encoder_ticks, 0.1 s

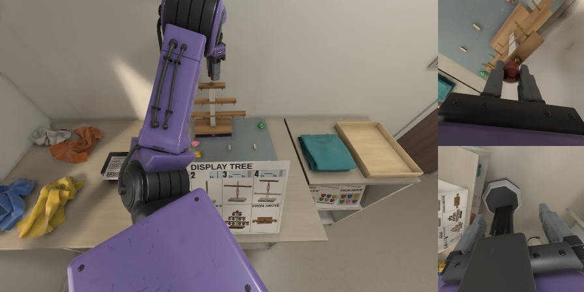R joints 170 35 35 119 -9 -91 72, 385 -176 391, 0 0 -100, 0 -100 0, 94. L joints 144 22 -48 68 40 -87 -29, 434 641 336, 0 0 -100, 0 100 0, 28. Torso joints 800. Base. Head 57 52. Camera 92 65 710, 34 52 -78, 84 -54 0
3978,2448,2445,3399,1951,1009,2867,94,3687,2296,1497,2823,2500,1061,1714,28,800,0,0,2048,2701,2634

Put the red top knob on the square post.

3977,2445,2447,3398,1951,1009,2867,94,3685,2298,1497,2821,2499,1062,1712,0,800,0,0,2048,2700,2634
